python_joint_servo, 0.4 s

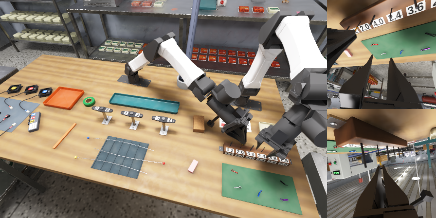R joints 64 50 67 0 86 -3, 346 303 70, 33 83 -44, -93 36 -1, 6. L joints -16 7 101 58 69 -43, 391 360 106, 33 -28 -90, 50 86 -9, 34. Camera 761 161 619, -63 -25 -73, -34 94 -4
right.servo_j([1.113, 0.875, 1.161, -0.006, 1.501, -0.049])
right.gripper.move(0.006)
left.servo_j([-0.281, 0.124, 1.755, 1.007, 1.198, -0.744])
left.gripper.move(0.034)

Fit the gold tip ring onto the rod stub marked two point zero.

right.servo_j([1.113, 0.875, 1.162, -0.011, 1.501, -0.052])
right.gripper.move(0.046)
